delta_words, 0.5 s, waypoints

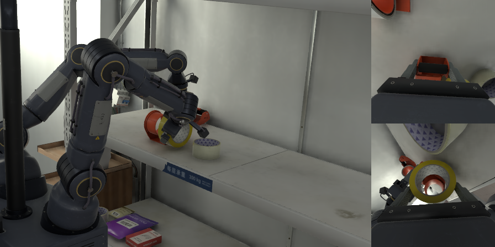R -15 464 1616, -14 50 85, -51 70 -50, 108. L 1 496 1745, 7 99 7, 71 0 -71, 73. Camera 543, 1 27 96, 100 -5 0

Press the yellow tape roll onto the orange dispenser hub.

R left 34 down 1 away 37 tipaway 1 close 38 L right 0 tipaway 0 close 10
